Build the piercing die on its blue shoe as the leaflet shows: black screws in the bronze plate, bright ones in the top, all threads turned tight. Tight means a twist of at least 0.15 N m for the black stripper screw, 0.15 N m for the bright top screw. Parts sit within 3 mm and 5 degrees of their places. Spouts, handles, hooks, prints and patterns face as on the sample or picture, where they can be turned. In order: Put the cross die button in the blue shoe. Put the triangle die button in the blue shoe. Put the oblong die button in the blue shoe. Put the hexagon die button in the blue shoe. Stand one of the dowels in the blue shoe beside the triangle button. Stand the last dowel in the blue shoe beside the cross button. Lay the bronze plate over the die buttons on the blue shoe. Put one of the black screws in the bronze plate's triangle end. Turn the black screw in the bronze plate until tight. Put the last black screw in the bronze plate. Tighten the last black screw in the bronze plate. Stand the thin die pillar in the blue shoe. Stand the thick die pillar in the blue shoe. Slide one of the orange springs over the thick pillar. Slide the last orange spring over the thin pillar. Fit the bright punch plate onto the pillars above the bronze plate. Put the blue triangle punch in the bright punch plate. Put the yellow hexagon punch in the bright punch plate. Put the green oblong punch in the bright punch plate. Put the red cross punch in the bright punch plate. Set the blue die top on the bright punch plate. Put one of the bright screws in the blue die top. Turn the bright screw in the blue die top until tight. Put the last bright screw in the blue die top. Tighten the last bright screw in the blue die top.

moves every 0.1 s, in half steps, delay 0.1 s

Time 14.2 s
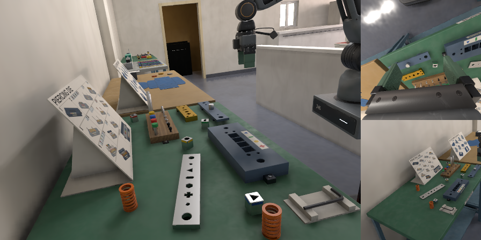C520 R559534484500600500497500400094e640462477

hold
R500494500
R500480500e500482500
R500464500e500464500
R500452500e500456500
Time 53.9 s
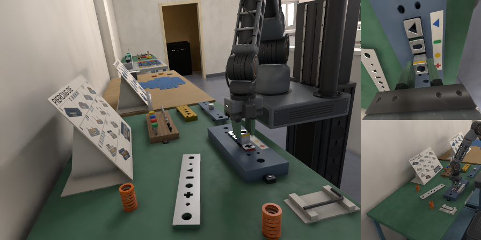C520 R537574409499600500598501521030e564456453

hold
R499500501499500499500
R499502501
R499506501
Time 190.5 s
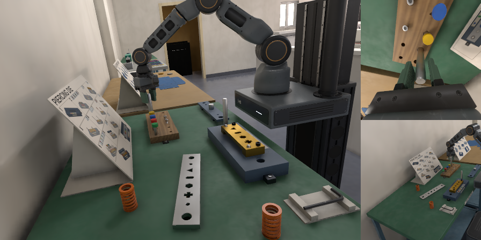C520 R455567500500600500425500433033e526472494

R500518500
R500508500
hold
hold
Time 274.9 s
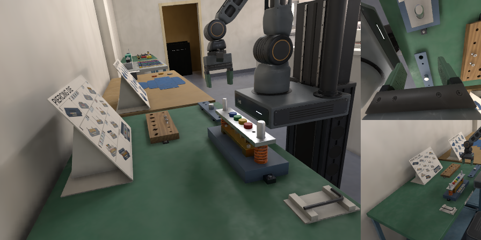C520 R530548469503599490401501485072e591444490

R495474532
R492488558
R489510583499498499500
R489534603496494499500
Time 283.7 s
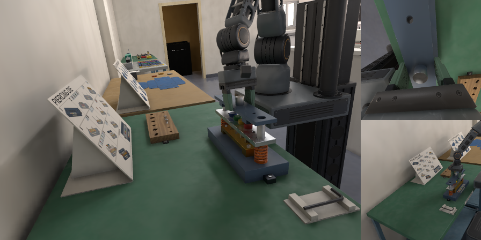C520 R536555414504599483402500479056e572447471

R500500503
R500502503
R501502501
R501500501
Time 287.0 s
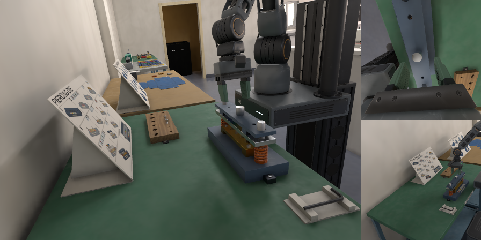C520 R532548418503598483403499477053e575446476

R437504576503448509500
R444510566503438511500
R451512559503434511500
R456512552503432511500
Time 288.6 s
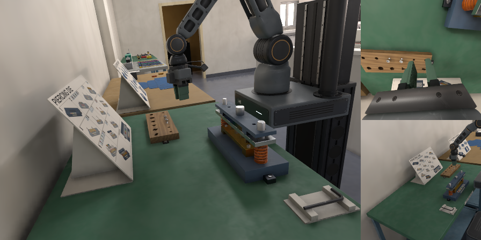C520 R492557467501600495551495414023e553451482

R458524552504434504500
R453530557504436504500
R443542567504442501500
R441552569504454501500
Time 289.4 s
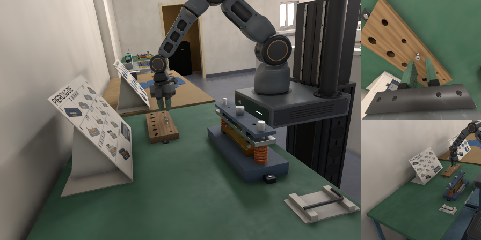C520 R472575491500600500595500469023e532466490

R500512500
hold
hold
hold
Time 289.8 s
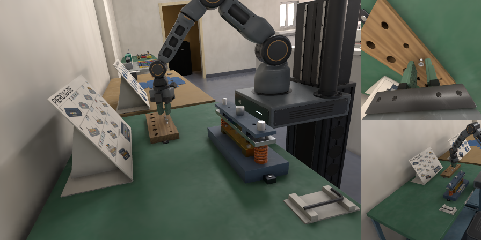C520 R471578491500600500595500469023e530468490

hold
R500506497
R500514497
R499516499
R499514499
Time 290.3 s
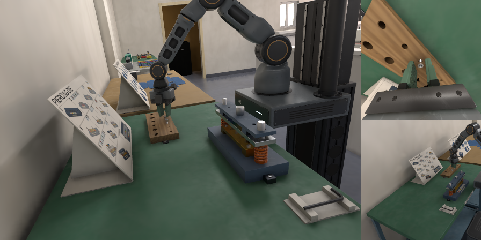C520 R471581491500600500595500469023e529469490

R500508500
hold
hold
R500500500500500500477
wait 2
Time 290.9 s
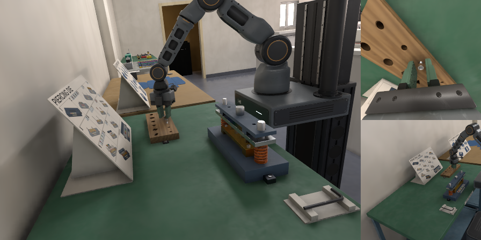C520 R471582491500600500595500469023e528470490

hold
hold
hold
hold
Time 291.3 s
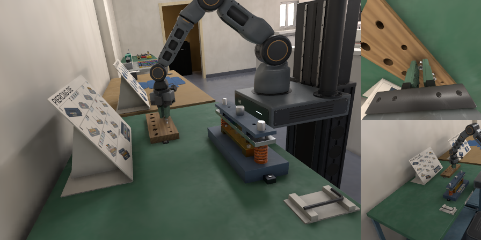C520 R471582491500600500595500469012e528470490

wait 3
R500484500
R501466499
R506444494
R514430486500498500500
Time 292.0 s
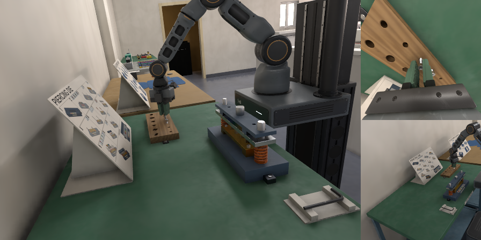C520 R472575490500600500595500469012e532466489

R536422468500484500500
R554424450501466499500
R560436444501450499500
R553454451499440499500
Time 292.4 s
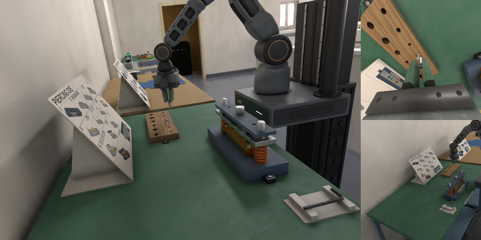C520 R481559481499600501600501491012e546455486

R547466457499432499500
R544472459499432499500
R544474459500432500500
R544474459500432500500
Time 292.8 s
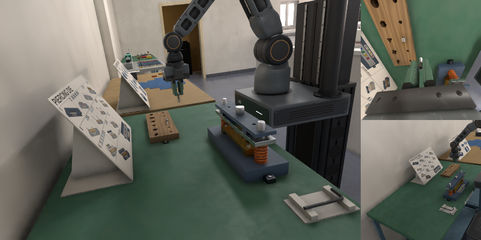C520 R490553473500600500594500535012e554451484

R544474459500432500500
R543476458499432499500
R543478458499432499500
R544480459501432499500
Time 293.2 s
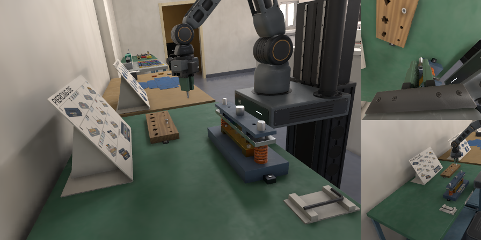C520 R500548464500600500564500577012e564447483

R544480459500432500500
R546480458500432500500
R546482458499434499500
R546484455499434499500
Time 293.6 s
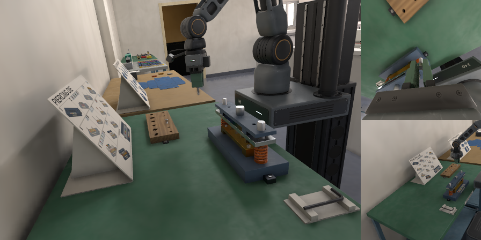C520 R510544455500600501518499598012e572445483

R547486454500434500500
R553488451500434500500
R563494444499440499500
R567504440499450499500
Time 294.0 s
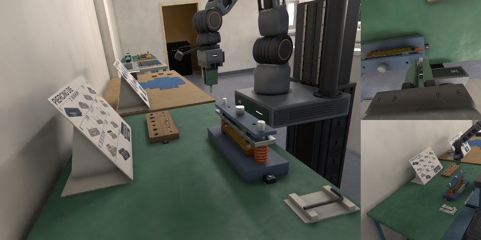C520 R521541445499600501469499595012e579445484

R557524447500470500500
R539544462500488500500
R519546482499498499500
R506534494
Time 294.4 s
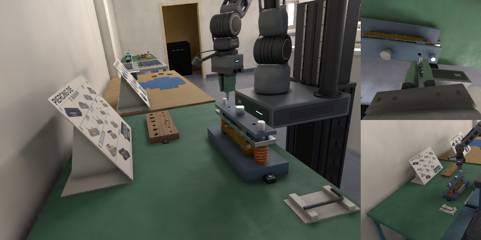C520 R532547435499600501451499587012e579445482

R500516500
hold
R500500500
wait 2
R500502500
hold
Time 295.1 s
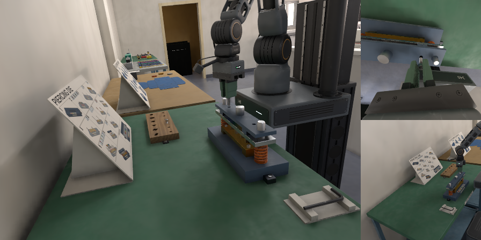C520 R532550435500600500452500587012e577445480

R499506501499500501500
R499508501
R501510501
R501510501
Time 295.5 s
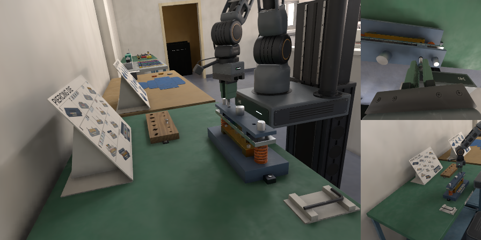C520 R532551435499600499451500587012e577445479

R500510500
R500510500
R500510500
R500510500
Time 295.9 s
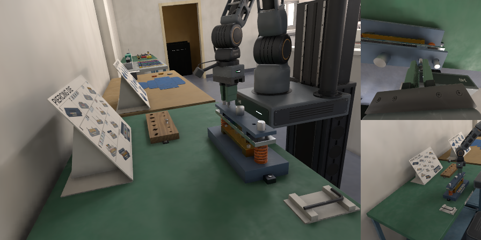C520 R532554435499600500452500587012e576445478

R500510500
R500510500
R500510500
R500508500
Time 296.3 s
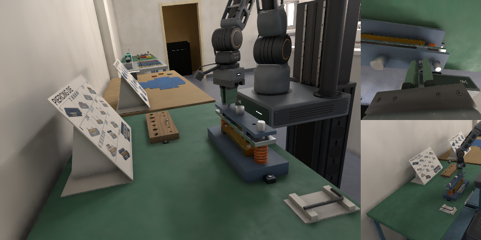C520 R532556435499600499452500587012e574446477

R500508500
R500510500
R500500500
hold
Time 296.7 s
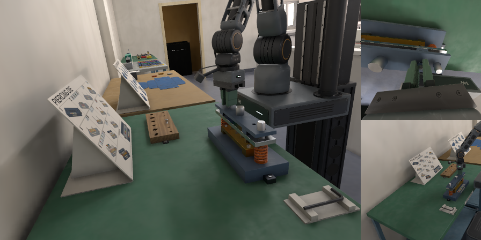C520 R532557435499600499452500587012e573446476

hold
hold
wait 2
R499502499501548499500
R497502500501598499500
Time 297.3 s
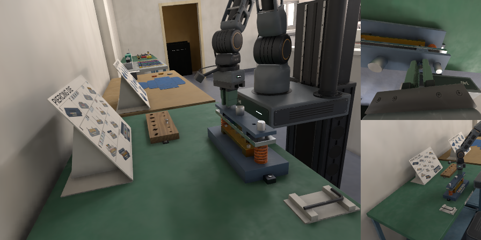C520 R532557435499600499452500587012e574446476

R497502500501616499500
R497502500500618500500
R497502500500620500500
R499502501500620500500
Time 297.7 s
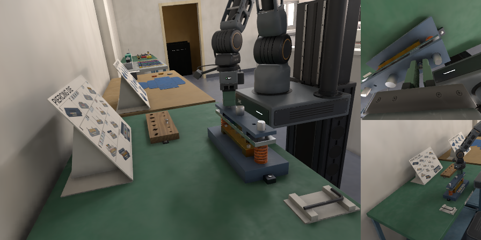C520 R532557434500600500527500596012e573446476

R499502501500618500500
R499502501500618500500
R500502503500618500500
R500502503501620499500
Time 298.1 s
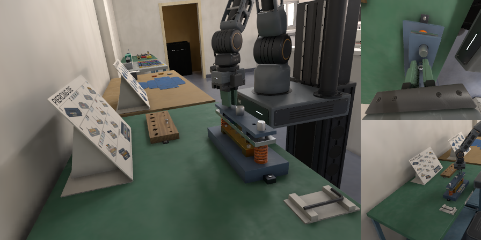C520 R532557434500600500592500540012e573446476

R500502503501620499500
R500502503500618500500
R501502504500618500500
R501502504500620500500
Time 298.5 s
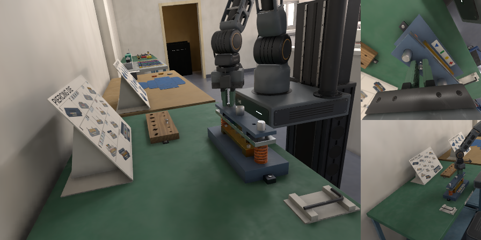C520 R531557434500600500589500455012e573446476

R503502503501620499500
R503502503501620499500
R503502503500618500500
R504502501500618500500
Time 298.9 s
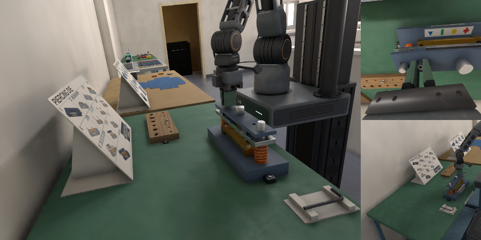C520 R531557434500600501521501402012e573446475

R503502500500620500500
R503502500499618499500
R503502500499618499500
R503502500500618500500
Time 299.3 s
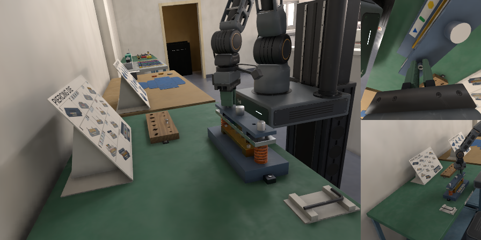C520 R531557435500600501439500421012e573446476

R501502499500620500500
R501502499500620500500
R501502499500620500500
R500502497500610500510
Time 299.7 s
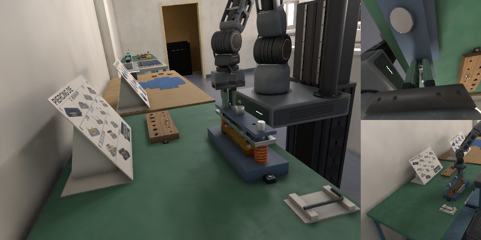C520 R532558435500600501400500497012e573446476

R500502497500570500505
R499502499500526500500
hold
hold
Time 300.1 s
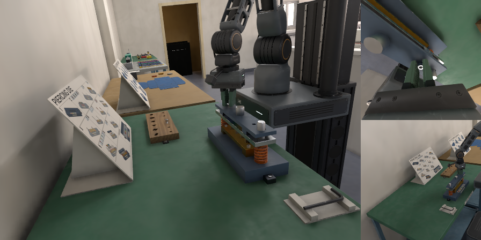C520 R532558435500600501412500548012e573446475

hold
hold
hold
R500500500499492501500
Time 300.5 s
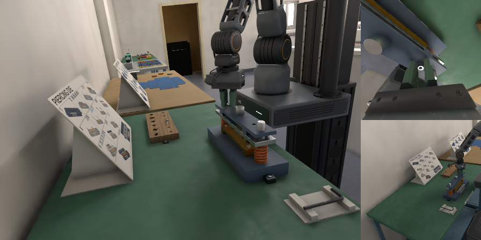C520 R532558435500600501412500548017e573446475

R500500500500452500500
R500500500500408500500
R500500500500386500500
R501500501500382500500
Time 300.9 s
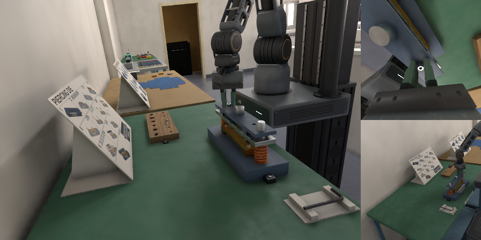C520 R532558435500600501401500515017e573446475

R500500500500382500500
R500500500500382500500
R500500500500382500500
R500500500500382500500
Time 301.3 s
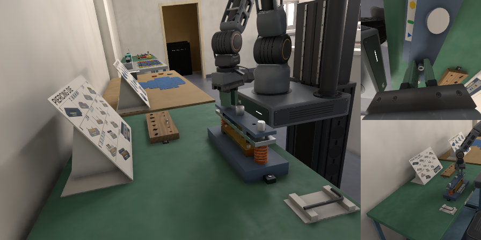C520 R532558435500600501433500425017e573446475

R500500500500382500500
R500500500501382499500
R500500500501382499500
R500500500500382500500
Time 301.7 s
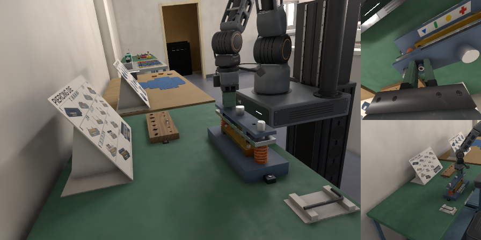C520 R532558435500600501504501400017e573446475

R500500500500382500500
R500500500500382500500
R500500500500382500500
R500500500500382500500
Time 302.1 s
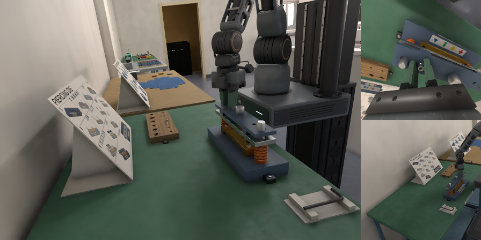C520 R532558435500600501579501439017e573446475

R500498500500382500500
R500500500500382500500
R499500501500382500500
R499500501501382499500
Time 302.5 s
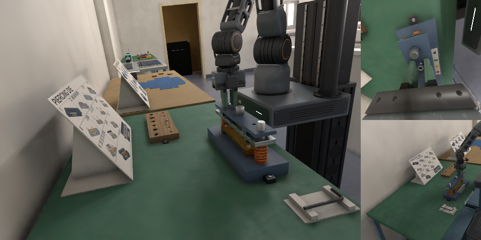C520 R532558435500600500594500533017e573446475

R500500500500382500500
R500500500500382500500
R500500500500382500500
R500500500500382500500
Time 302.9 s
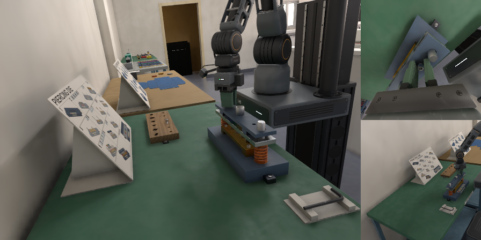C520 R532558435500600500544500590017e573446475

R500500500500382500500
R500500500500390500500
R500500500500432500500
R500500500500474500500
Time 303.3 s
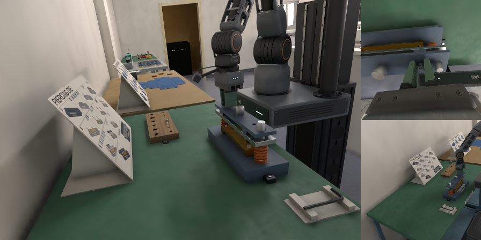C520 R532558435500600501461499592017e573446475

hold
hold
R500500500500502500483
hold
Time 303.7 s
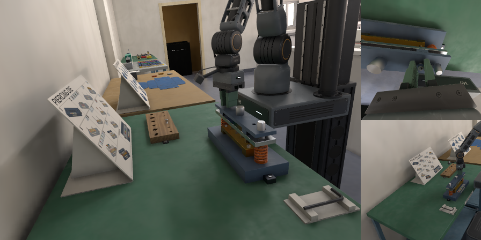C520 R532558435500600501451499587017e573446475

hold
hold
hold
hold
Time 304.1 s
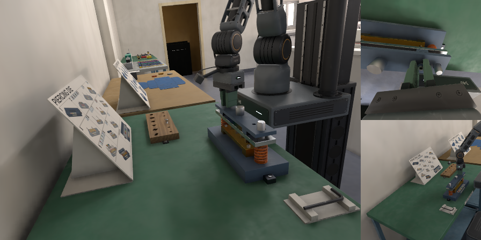C520 R532558435500600501451499587013e573446475

R500500500500508500500
R500500500500548500500
R500500500500592500500
R500500500500614500500
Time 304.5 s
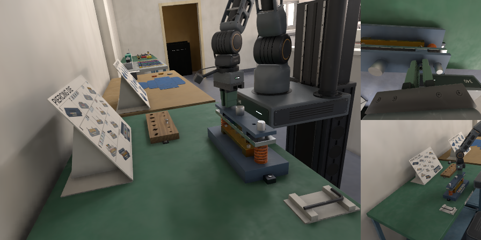C520 R532558435500600501474499597011e573446475

R500500500500618500500
R500500500500618500500
R499500501500618500500
R499500501500618500500
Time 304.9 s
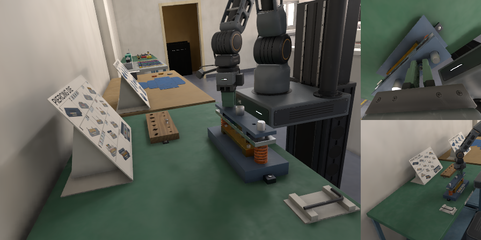C520 R532558434500600500548500588011e573446475

R499500501500618500500
R499500501500616500500
R499500501500616500500
R500500500500618500500
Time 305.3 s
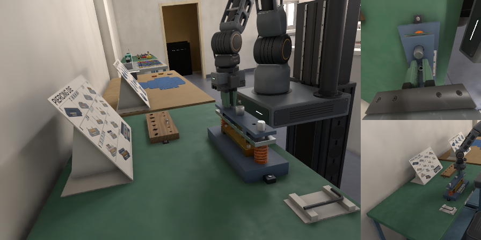C520 R532558434500600500600500508011e573446475

R501500501500620500500
R501500501500618500500
R501500501500616500500
R501500501500618500500
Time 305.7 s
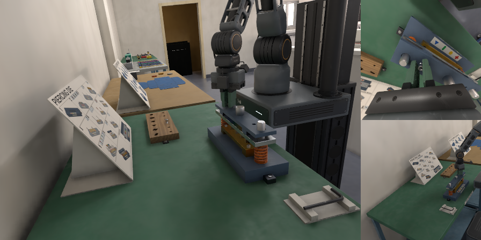C520 R532558434500600500577500436011e573446475

R501500501501618499500
R501500501501618499500
R501500501500618500500
R501500501500618500500
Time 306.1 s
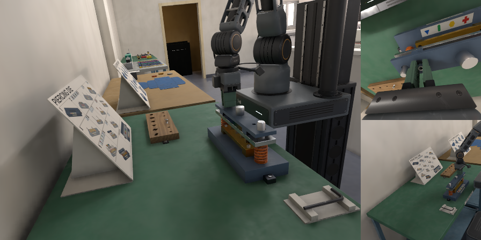C520 R532558434500600500500500400011e572446475

R501500501500618500500
R500500500500618500500
R500500500500618500500
R500500500500618500500
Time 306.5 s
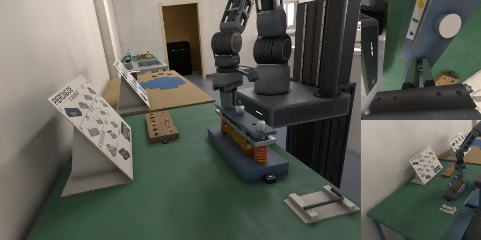C520 R532558435500600500416500445011e572446475

R500500500500618500500
R500500500500618500500
R500500500500610500510
R500500500500570500506
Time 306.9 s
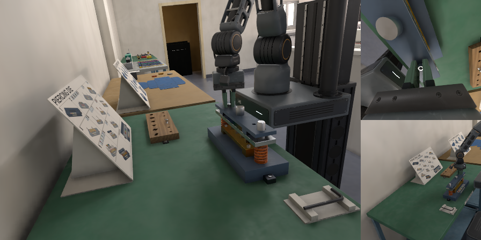C520 R532558435500600500402500519011e572446475

hold
R500498500500504500500
R500498500500492500500
R500500500500450500500
